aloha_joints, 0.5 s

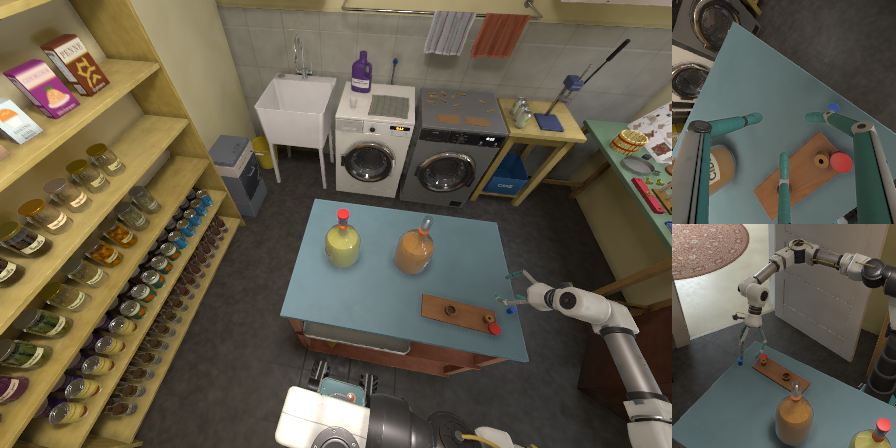R joints 59 90 -65 89 -83 56 -14, 548 -537 144, 46 10 -88, -87 -16 -47, 75, tips 0 -44 200, 38 22 200, -38 22 199. Torso joints 424. Base. Camera 52 5 1069, 56 15 -81, 24 -97 -1
[1.034, 1.562, -1.140, 1.548, -1.450, 0.975, -0.247, 0.43, 0.000, -0.044, 0.200, 0.038, 0.022, 0.200, -0.038, 0.022, 0.199, 0.424, 0.000, 0.000, 0.000]

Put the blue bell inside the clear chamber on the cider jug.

[1.033, 1.513, -1.138, 1.609, -1.906, 1.132, 0.060, 0.42, 0.000, -0.044, 0.200, 0.037, 0.022, 0.200, -0.037, 0.022, 0.199, 0.424, 0.000, 0.000, 0.000]
